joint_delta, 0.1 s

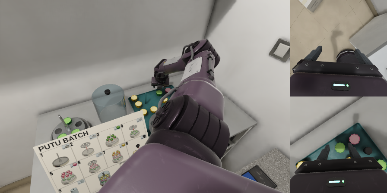R joints 27 89 -74 60 -27 -4 -36, 301 -817 91, 17 -49 -86, -95 -31 -1, 60. L joints 22 2 15 76 -55 -93 40, 557 263 84, 10 0 -99, 0 -100 0, 110. Torso joints 854. Base. Head -66 45. Camera 87 -78 748, 28 -65 -71, -92 -40 0

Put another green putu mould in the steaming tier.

R493456500456503479518500 L499500501501499500500500 B500500500
